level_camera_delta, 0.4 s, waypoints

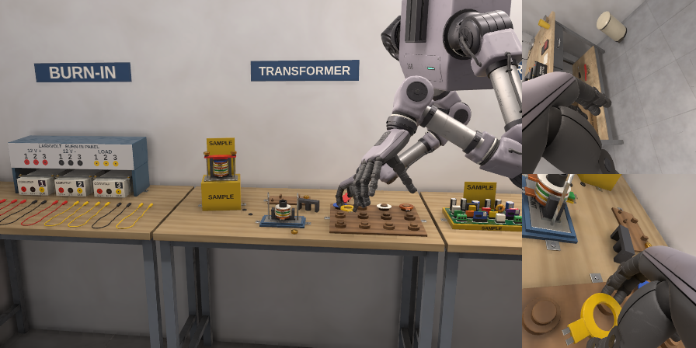R 319 626 1843, 0 100 0, -63 0 78, 49, tips 15 15 124, 23 79 125, 5 78 125, -12 43 55, -28 40 51. L 268 335 1063, 22 95 -24, 96 -16 22, 96, tips 15 12 123, 26 -105 124, 5 -106 125, -16 -106 122, -40 -102 103. Base. Camera 686, 0 26 97, 100 2 0

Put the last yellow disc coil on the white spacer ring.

R465433504500452500485t501512498i499494499m500495499r500500500l500499501 L500500500 B500500500
